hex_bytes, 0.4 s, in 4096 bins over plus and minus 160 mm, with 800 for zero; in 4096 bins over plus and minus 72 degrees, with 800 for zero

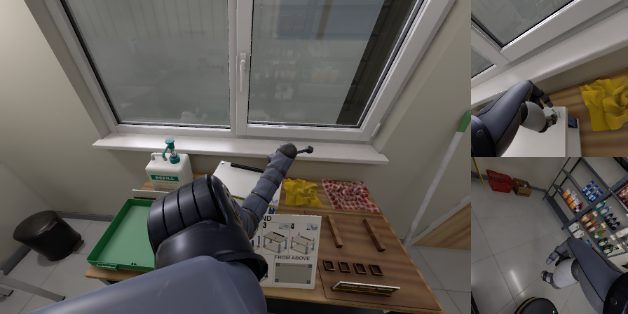R 544 489 -20, 0 100 -1, 43 -1 -90, 7, tips 15 31 125, 16 62 125, 6 44 75, -9 41 66, -21 39 59. L 218 598 640, 12 99 2, 16 0 -99, 6, tips 14 -31 124, 16 -62 125, 6 -44 74, -10 -40 66, -21 -39 59. Base. Head 72 39. Camera 829, 0 63 78, 100 0 0

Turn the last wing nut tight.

800800800800800800EDD8008008008008008008008008008008008008008008007F78098268CE8652B0EFA800800800800800800800800800800800800800800800800800800800800
